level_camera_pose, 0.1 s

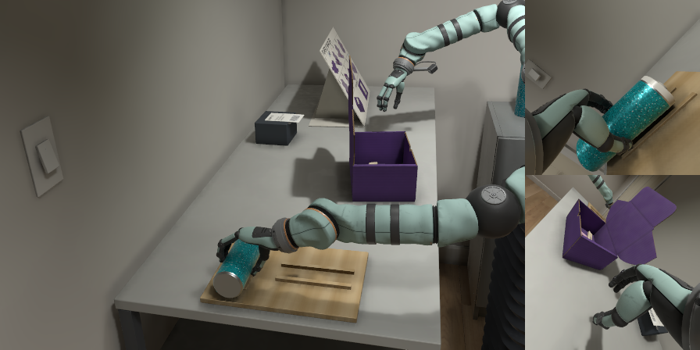R 362 544 1629, -15 99 -6, -73 -15 -67, 50, tips 12 8 105, 18 71 105, 4 70 105. L -78 612 916, -44 89 12, 86 45 -23, 52, tips 13 -7 105, 18 -72 105, 3 -72 105. Base. Camera 666, -2 42 91, 100 5 0
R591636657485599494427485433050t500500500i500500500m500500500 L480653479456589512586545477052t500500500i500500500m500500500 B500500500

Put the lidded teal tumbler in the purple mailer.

Ri499499500 L481645479456589512586545477037t501479497i500513499m500508499
